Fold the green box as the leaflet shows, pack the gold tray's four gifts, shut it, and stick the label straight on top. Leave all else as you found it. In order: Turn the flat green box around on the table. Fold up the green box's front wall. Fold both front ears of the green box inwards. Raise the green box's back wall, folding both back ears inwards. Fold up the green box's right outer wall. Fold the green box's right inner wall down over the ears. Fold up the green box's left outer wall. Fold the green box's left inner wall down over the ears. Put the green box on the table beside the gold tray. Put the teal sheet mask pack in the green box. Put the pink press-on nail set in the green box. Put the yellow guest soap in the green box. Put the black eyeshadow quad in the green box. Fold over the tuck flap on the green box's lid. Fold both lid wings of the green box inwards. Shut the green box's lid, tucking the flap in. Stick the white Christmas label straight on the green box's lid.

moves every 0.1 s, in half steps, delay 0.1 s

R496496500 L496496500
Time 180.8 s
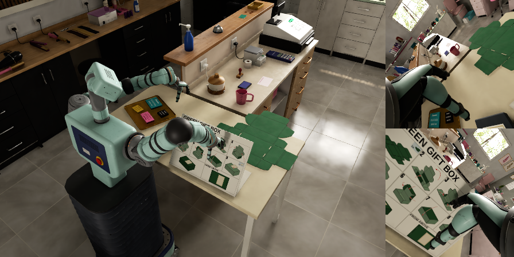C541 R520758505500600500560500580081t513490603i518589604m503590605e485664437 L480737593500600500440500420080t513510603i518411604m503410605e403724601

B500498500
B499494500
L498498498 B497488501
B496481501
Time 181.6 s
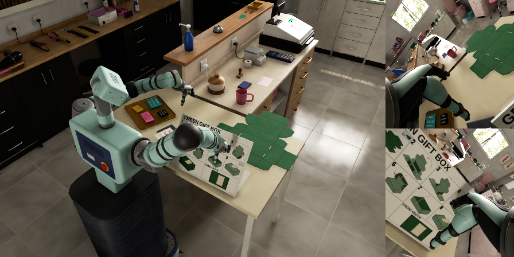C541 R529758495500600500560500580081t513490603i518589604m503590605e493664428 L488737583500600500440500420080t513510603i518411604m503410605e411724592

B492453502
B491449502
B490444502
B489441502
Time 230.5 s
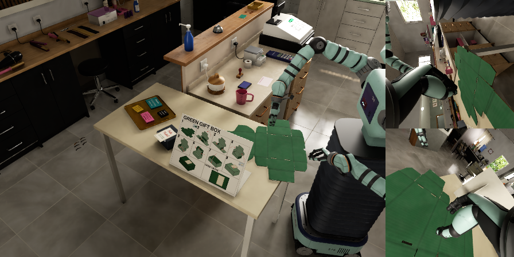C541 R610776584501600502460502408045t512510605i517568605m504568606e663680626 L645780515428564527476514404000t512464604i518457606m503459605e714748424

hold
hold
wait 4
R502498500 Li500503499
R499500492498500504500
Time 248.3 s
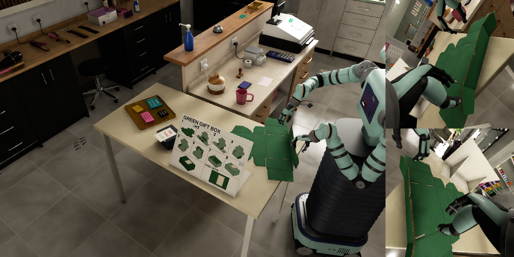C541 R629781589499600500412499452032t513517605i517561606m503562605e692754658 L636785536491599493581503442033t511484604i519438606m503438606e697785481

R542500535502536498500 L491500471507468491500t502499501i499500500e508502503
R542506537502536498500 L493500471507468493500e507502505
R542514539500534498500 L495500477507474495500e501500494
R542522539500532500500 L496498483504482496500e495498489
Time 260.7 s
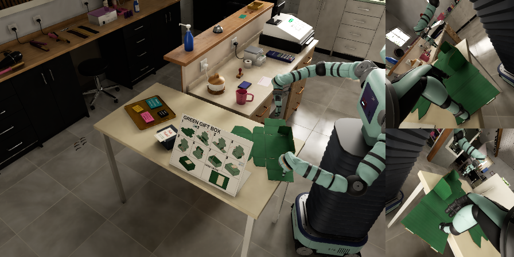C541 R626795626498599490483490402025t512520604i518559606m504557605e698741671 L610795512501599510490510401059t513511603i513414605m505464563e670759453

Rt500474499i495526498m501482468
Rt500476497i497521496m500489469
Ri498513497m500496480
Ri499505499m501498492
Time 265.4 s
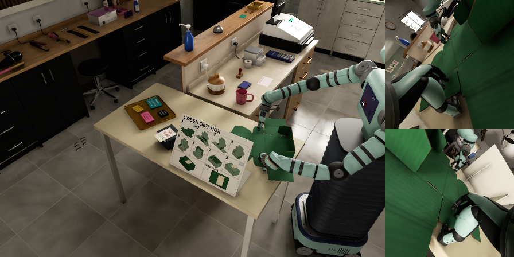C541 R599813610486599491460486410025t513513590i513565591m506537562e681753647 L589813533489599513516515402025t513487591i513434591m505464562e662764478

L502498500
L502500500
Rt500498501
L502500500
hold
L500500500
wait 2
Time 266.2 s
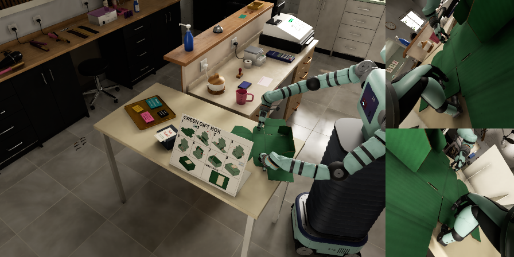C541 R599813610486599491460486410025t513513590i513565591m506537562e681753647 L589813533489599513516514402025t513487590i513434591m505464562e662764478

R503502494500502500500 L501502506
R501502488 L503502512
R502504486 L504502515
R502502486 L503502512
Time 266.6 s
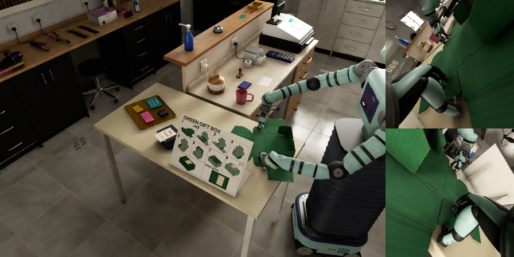C541 R599813609486599491459486410027t513512591i513565591m506537562e681753647 L589813535489599512516514402026t513487590i513434591m505464562e661764479

R501500488 L503498508500500500500
R499496492t503502500 L503494506
R501492492 L501490506t502497499
R503486492t503504499 L501486506
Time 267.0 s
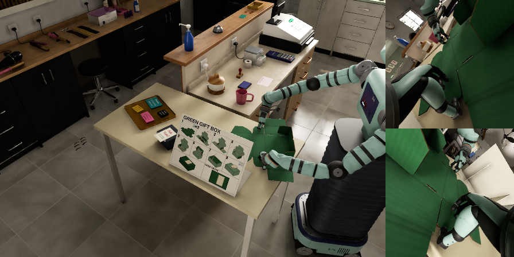C541 R599813608487599492459487410029t512509592i513565591m506537562e681753647 L589813535489599512516513402028t512489592i513434591m505464562e661764479

R503480490t503505498 L505480507t503496498
R503478488t503506498 L507478509
R502476486t503507497 L507476513t503495498
R502476484 L504474515
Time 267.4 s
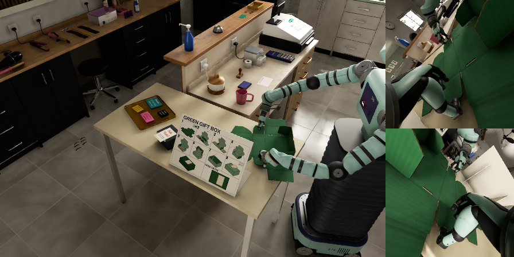C541 R599809608486599492459487410029t513509592i513565591m506537562e681752648 L589810536489599512516513402028t512490592i513434591m505464562e661764478

R500476480t504508496 L504474519t504494497
R499476476t504508496 L505476523
R497476471t504508496 L505478525t505493496
R498480468 L505480529
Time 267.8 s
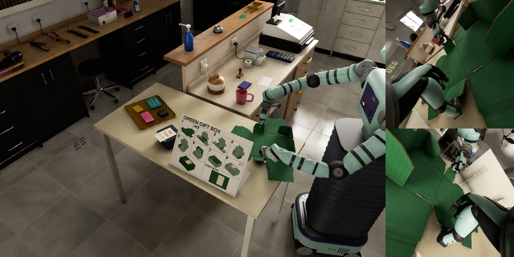C541 R599804606486599492459487410025t514513590i513565591m506537562e680749650 L590804538489599511515513402026t513488590i513434591m505464562e660762477

R498486468 L505484529
R496490467 L504488531t504498499
R494486469t502500500 L504488533t503500500
R498482468t501499500 L508484535t501501500
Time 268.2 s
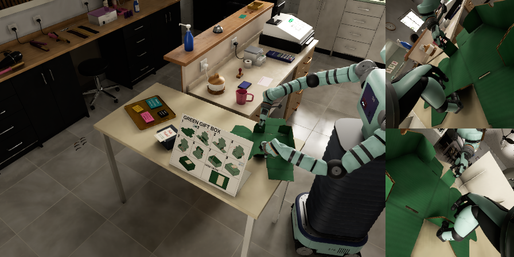C541 R597800599487599491459487410020t516518588i513565591m506537562e679748649 L590800544489599512516513402021t517483588i513434591m505464562e659762479

R500484464t501498500 L512486538t500502501
R502486466t500497501 L510488533t499503501
R502482482t500497501 L506484517t498503501
R502476500t499497501 L502476498500500500500
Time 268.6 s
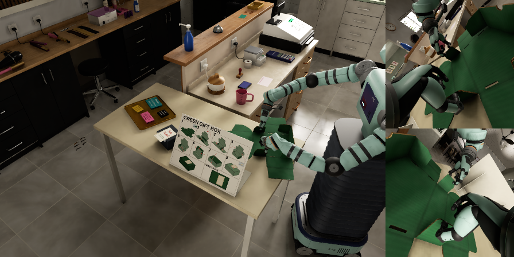C541 R597798593486599491459486410023t517516589i513565591m506537562e677747647 L591798551489599512516514402023t517485589i513434591m505464562e658761482

R506468515502494496500t499497501 L500466482496506498500t499502501
R511460527505488493500t498498501 L502460470493512493500t499501501
R514460536510480487500t497499501 L504460462487520490500t499501501
R516464538512474485500 L505464458485524490500t498500500
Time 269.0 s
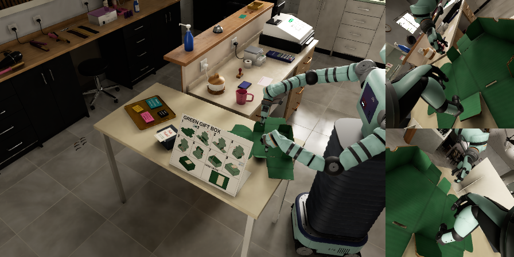C541 R598791597491599493464490407026t516513590i513565591m506537562e676743649 L591791547493599509510509401025t515487590i513434591m505464562e655758480

R515472530510478487500 L504472464487522490500
R510480521507486491500 L503480474489516493500
R507488513505492495500 L504488486495508495500
hold
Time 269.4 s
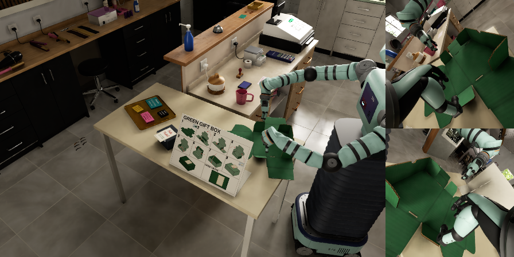C541 R600786603499600499477499403026t514513591i513565591m506537562e673737649 L592786540500600500496500400025t513487590i513434591m505464562e651750479

hold
L502496500
hold
Lt500501503i500497505m500500504
Lt502507510i500490511m499496519
Lt500515513i502482512m498477536
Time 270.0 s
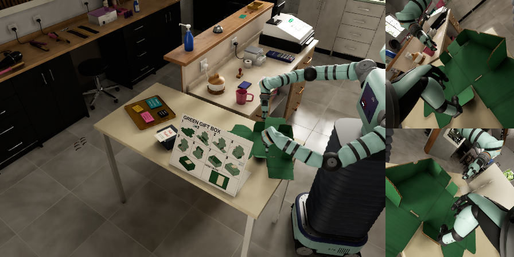C541 R601786604500600499478500402026t514513591i513565591m506537562e672736649 L592786540500600500496500400026t513487591i513433593m505464563e650750479

Lt499520509i503482507m499456537
Lt501516503i503491502m500457522
Lt500508500i503498500m500471506
Lt499503500i502499500m500485500
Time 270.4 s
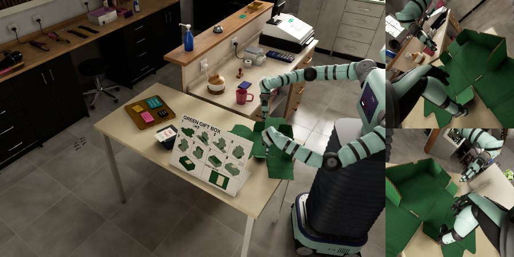C541 R601786603500600499478499402026t514513591i513565591m506537562e672737649 L592786540500600500496500400075t514507604i516412604m504426605e650750479

Lt499502500m500492500
Lt499501500
hold
Ri500501501
Rt500498504i500504506m499500505
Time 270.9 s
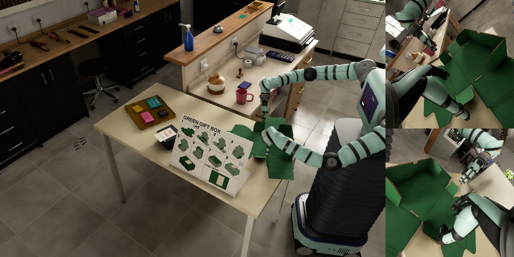C541 R601786604500600499478499402026t514513591i513565591m506537562e672737649 L592786540500600500496500400080t513511603i518411604m504411605e650750479

Rt501492511i501512512m499506523
Rt501483512i502520511m498528538
Rt498481508i504517506m499547535
Rt501485503i502507502m500541519
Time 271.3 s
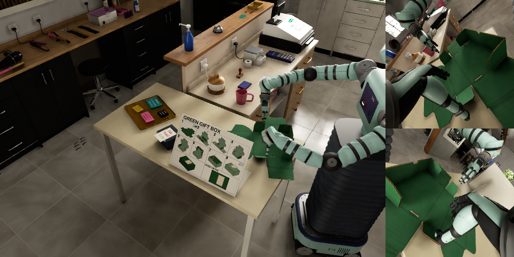C541 R601786604500600499478499402055t514500603i515584604m505551595e672737649 L592786540500600500496500400080t513511603i518411604m504411605e650750479

Rt499493500i502501501m499524504
Rt499498499i501501500m500513499
hold
Rt499505501i501496500m500495499 L502498498t500495501i500504501m500504500
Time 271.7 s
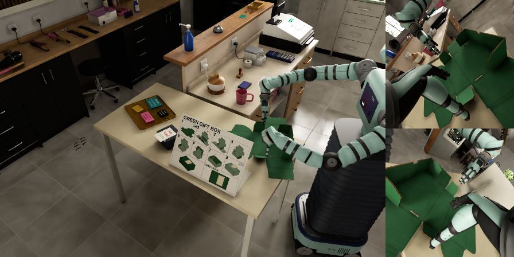C541 R601786603500600499478499402081t513490603i517588605m504587605e672737649 L592786540500600500496500400080t513511603i518411604m504411605e650750479

R504500502t500511501i501490501m500488500 L502500496t500490501i500509501m500509500
R503502506t500512501i500487500m500487500 L503504494t500487501i500513501m500512500
R503502510502498500500i500488500m500487500 L501506492500502500500i500511500m500512500
R503502512t500506499i500488500m500488500 L501506490t500493499i500510500m500512500
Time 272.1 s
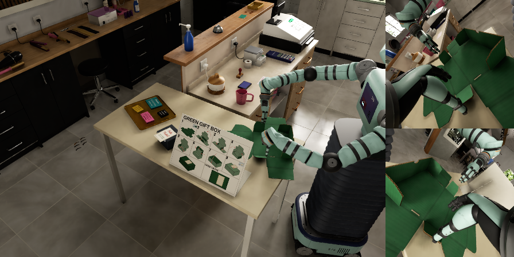C541 R601787605500600500478500402062t513501606i518576605m504575605e673737649 L592787539500600500495500400064t513499606i518423606m504421605e650750479

R503502512500498500500t500505498i500487500m500488500 L501506490500502502500t500495499i500510500m500512500
R505502511t500509499i500488500m500488500 L501508490t500491500i500511500m500512500
R505502511500498500500t500511500i500495500m500495500 L501508490500502500500t500490500i500511500m500512500
R505504513t500512500i500495500m500496500 L501508490t500490500i500506500m500505500
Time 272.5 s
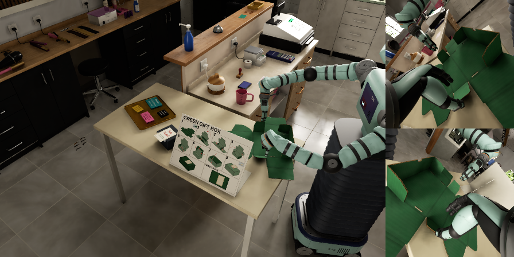C541 R601788607500600500480500402039t513510604i518561605m504560605e673737649 L592789537500600500494500400042t513491605i518436606m504436605e651751478

R505504513500498500500t500503500m500499500 L501508492500502500500t500491500i500505500m500504500
R503504510i500499500 L501508492t500497499i500506499m500503499
R503504510502498500500t500503500i500499500m500499500 L501508490500502500500i500502500m500501500
R505502511502498500500 L501508490t500498500i500501500m500501500
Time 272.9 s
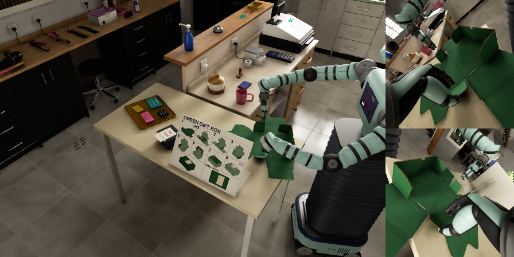C541 R601789610500600500481500402031t513515604i518559605m504559605e673738650 L591792535500600500493500400026t513482605i518444605m504442605e651751478

R505502513500498500500t500505500 L501508490t501489498i500505498m500503499
R505504513500498500500t501507499i500494499m500497500 L501506490500502500500t500498500i500499500m499500500
R505504511t500501500i500499500m499500500 L501506490t499500500
R503504508500498500500t500500501i500501500 L501508494t499503501
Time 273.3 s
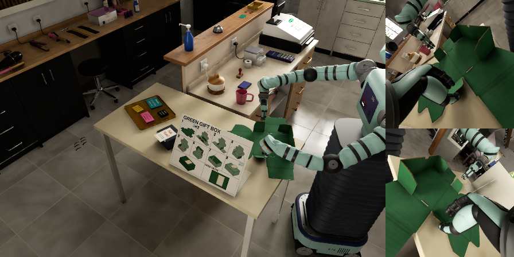C541 R602791613500600500483500402021t513522604i518555605m504557605e674738650 L591794533500600500491500400020t513477604i518445605m503443605e652752478

R502508504t500499500m500501500 L502510498
R502512496 L504512504498502502500
R503514492 L503514506
R501514492 L503512508500500500500
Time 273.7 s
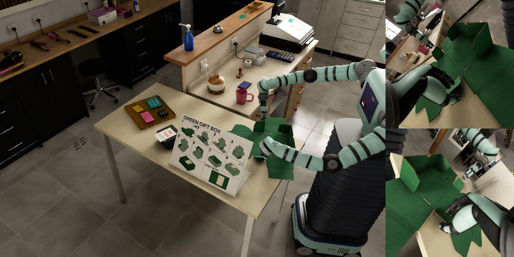C541 R602794613501600500484500401024t513521604i518557605m503558605e674739649 L591797533500600499490499400024t512479605i518443605m503442605e652752479

R501516490 L505512513
R501516488 L505514513
R502516486 L506514515
R502516486 L506512519
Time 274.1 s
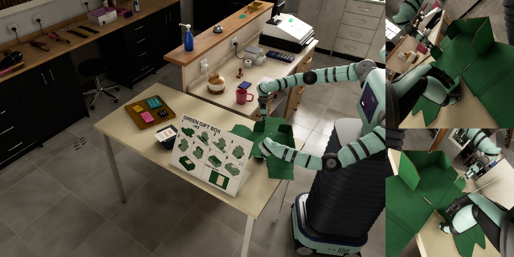C541 R601798611501600500484500401024t513521604i518557605m504558605e673741646 L591801535500600500490500400024t512479605i518443605m503442605e652753482

R502514486 L504510517
R501510488t500503500i500497500m500496500 L505504513t500495500i500505500m500504500
R501502492t500504500i500495500m500495500 L505498511t500494500i500506500m500505500
R501496492m500495500 L503492506t500494500i500506500m501505500
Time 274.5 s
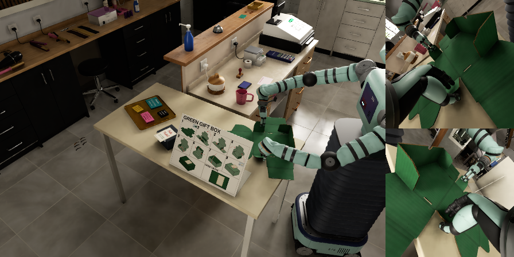C541 R601801608501600500483500401021t513522604i518556605m504556605e672743644 L592803539500600500490500400020t513477605i518445606m503444605e652754484

R501492490t500503500i500495500m500495500e494492497 L503488508t500495500i500506500m500505500
R501490488t500503500i500495500m500495500e494490497 L505486511t500495500i500506500m500505500
R501488488t500503500i500495500m500495500 L505486513t500500499i500506500m500505500
R501490488t499503500i500495500m500495500 L504486515t500501500i500501500m500505500
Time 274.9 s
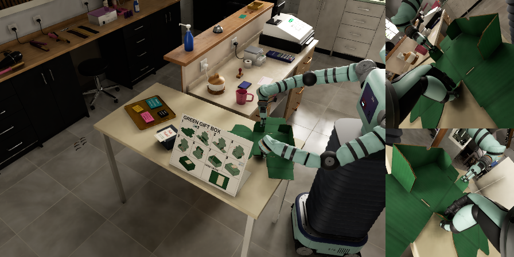C541 R601800606500600500483500401011t513526604i518550605m504549605e671742644 L592801541500600500490500400009t513472605i518451606m503450605e652754485

R501492488t499504500i500495500m500495500 L506488515i500500499m500505500
R501492488i500495500m500495500 L506490517m500505500
R502494486t500501500i500496500m500498500 L504490517t501492498i500507498m500502499
R502494486t501506498i500495498m500499499 L504492517t502481493i499513495m501503497
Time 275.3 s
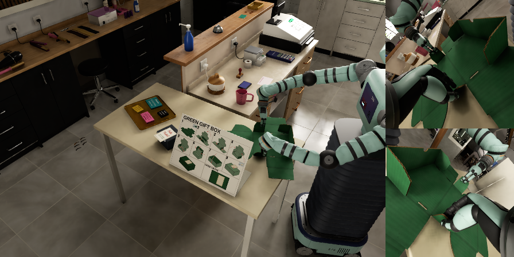C541 R600799604500600500483500401003t512529604i518544606m504544606e671741643 L593800545500600500491500400005t513473605i518454605m503456605e651753487

R502494486t502516494i499490495m500496497 L506492517t503474488i498518492m501506495
R502496486t503525488i498486491m500493495 L506494517
R501496488t503523489 L505494513t502479490i498515493m500507496
R501494492i498485492m501492496 L503496506
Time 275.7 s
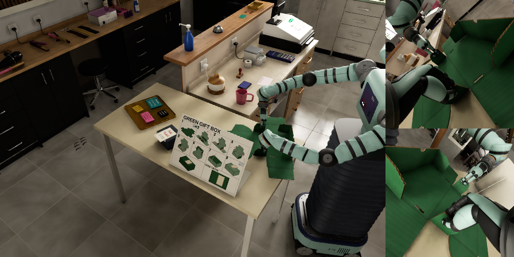C541 R600799601500600500483500401000t513532603i519542604m503543604e670741642 L593799549500600500490500400000t513468603i519458604m504457604e651753489

L504496502
hold
hold
R507498493 L505498495
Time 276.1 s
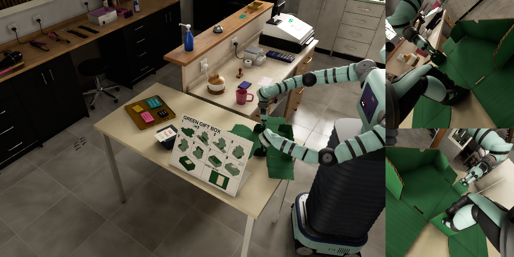C541 R600799600500600500483500401000t513533603i517542604m504543605e670741642 L593799549500600500491500400000t513468603i518458605m504457604e651753489

R512498485500502500500 L507498491500502500500
R512498481 L508498487500504500500
R512498481500504502500 L507498489
L507500493500502502500
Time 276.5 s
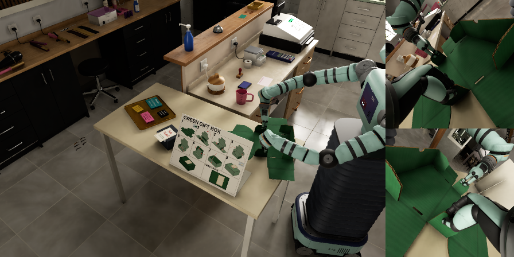C541 R601799598500600500482500402000t513533603i517542604m504543605e671742642 L594799547500600500489500401000t513468603i518458605m504457604e651753488

R504500496502500504500 L504504496502500504500
R504504498503500508500 L504506498501500508500t503480491i498516492m500506497
R506506499503500512500 L506510499501500512500
R510508499504500521500 L512512497501500522500
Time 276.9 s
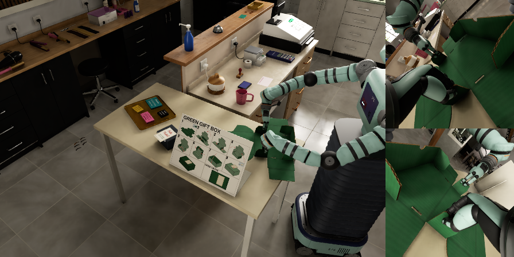C541 R602800597495600502481501402000t512533603i517542605m504543605e672743644 L595799547495600500489500401000t513468603i517459604m503457604e652755486

R516510498507500529500 L517512496502500530500
R524508499506500533500t503520491m500490494 L525512497504502535500t504478490i499514492
R530508500506498535500 L529514495504502535500
R532508498506498533500 L531512496504500533500
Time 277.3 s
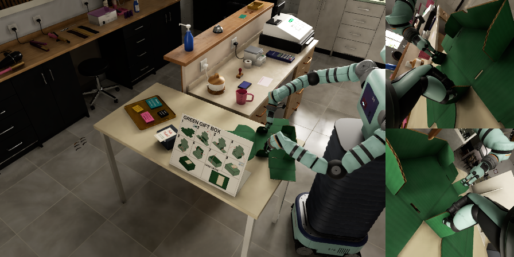C541 R605800596474596505481500402000t512534602i517542605m503544605e679746652 L597799546473596503488500401000t511469603i517459604m503458603e659762479

R534510498507500527500 L535514496503500527500
R534512498504500517500 L535516496502500518500
R532516498501500508500 L535520496
R530520500500500500500 L530524498
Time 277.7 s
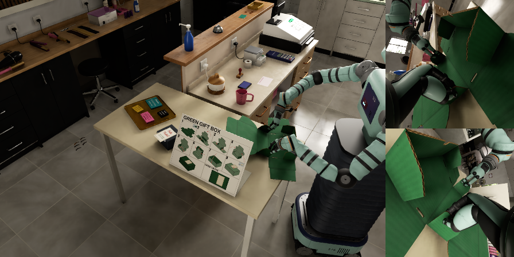C541 R611799595457590509481500402000t511534602i517543605m502543604e688749658 L604799545456590505489500401000t511469603i518460603m503458603e669769472

R528524501499500492500 L526526499499502492500
R524528501498500484500 L522528499496500483500e508506503
R520530500497500477500t505519492i499482491 L519530496497500477500e501502506
R516532502495500475500 L514532498497500475500
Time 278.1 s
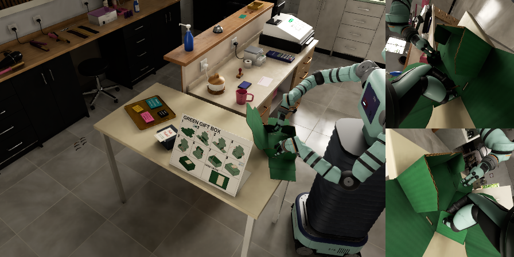C541 R617803594462592508481500402000t512534602i517544605m503542603e691750660 L610803545462592504488500401000t511469603i518460603m503457603e672771470

R512532501495500477500 L510532499497498477500
R506528497496506485500t502519492i499482490m501493497 L506526503500492486500
R503520492495514491500 L503518506503486492500
R499512490493524495500 L503508512507476493500
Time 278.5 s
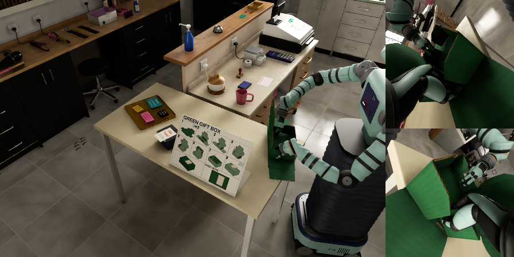C541 R620808593474596505478499402000t514532603i517543605m502540602e690751658 L613808545474596503492501400000t511469603i518460603m503457604e672771471

R496506485491532495500t501522490i499483491m502496498 L502502518509468493500
R494504481488536497500 L497500522509466493500
R492504481486536498500 L495500524513464495500i498511494
R490504481486536502500 L493500523514464498500
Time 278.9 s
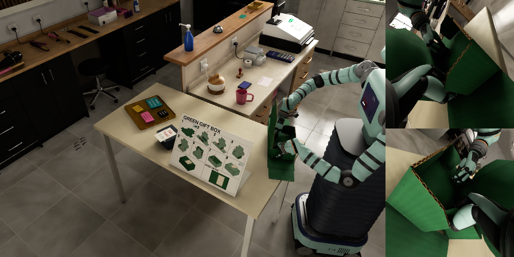C541 R618808590477597504456493411000t514532603i517543605m504540603e691754657 L612808548477597504515507401000t511469603i518460603m503457603e675774473

R488502478485534504500 L491500523514464500500
R484502478485534506500 L489500523516466502500
R481504478485534508500 L485500522518468504500i498514492e533524540
R482504482487526507500t500521490m500497499 L486500518514474504500
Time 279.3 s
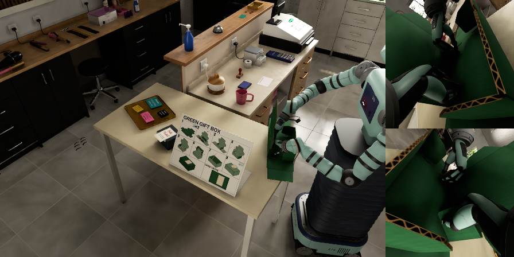C541 R615808587474597500435482426000t514532603i517543605m504540602e695762652 L610808553475596508540518410000t512468603i518458604m503458603e681778479

R486502486491518505500 L490500515510480501500
R491504489496510504500 L495500511506490501500t503479491i499517491m501504498
R495504491496504502500
Rt502524489i500485492m500497498 L499502506
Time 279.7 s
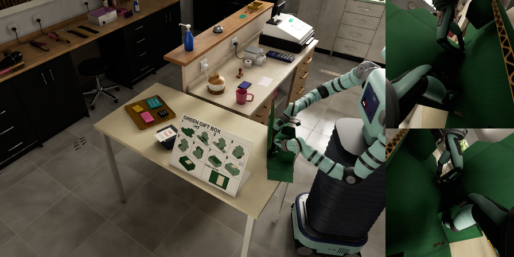C541 R612808585470596499427477436000t514531603i517542605m505539603e698768647 L608808555472595510550524417000t511468603i517457605m503459603e685781484

L499502506502500498500
hold
L502504504
L499508506
L497514506
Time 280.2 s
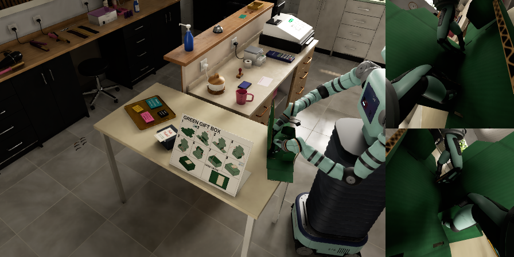C541 R612808585470596498427476436000t514531603i516542605m505539603e698768647 L607808555472595511550524417000t511468603i517457605m504459603e685781484

L497518506
L497520506t505478490i500515492
L495520505
L495520505
